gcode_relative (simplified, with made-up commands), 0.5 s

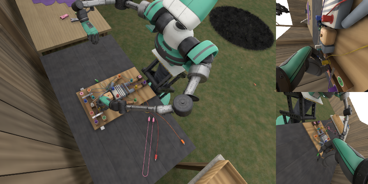R 453 -345 224, 19 8 -98, -39 92 0, 11, tips 22 31 124, 21 63 126, 5 50 120, -9 33 67, -20 34 60. L 625 48 53, 70 -13 -70, 19 98 0, 12, tips 23 -28 124, 22 -63 127, 4 -47 117, -9 -33 67, -20 -34 60. Base. Camera 671 409 928, -34 -33 -88, -83 55 12

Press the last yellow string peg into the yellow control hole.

T1 G91 G1 X0.0 Y0.0 Z0.0 A0.0 B0.0 C0.0 S11.3
T2 G91 G1 X-0.2 Y0.6 Z-1.7 A0.0 B0.0 C0.0 S11.1
T2 M100 (middle) 0.7 1.2 -0.6
